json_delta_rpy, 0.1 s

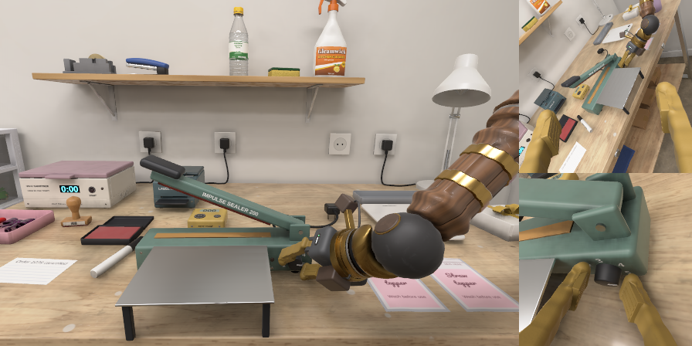R 399 -418 916, 81 -17 -56, -54 -57 -62, 34. L 424 66 1219, 2 -94 -34, -94 10 -32, 100. Head -46 13. Camera 156 -67 1184, 67 -70 -24, -72 -70 1

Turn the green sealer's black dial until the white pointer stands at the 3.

{"right": {"position": {"x": 0.3, "y": -1.1, "z": 0.0}, "grip": 0.16}}
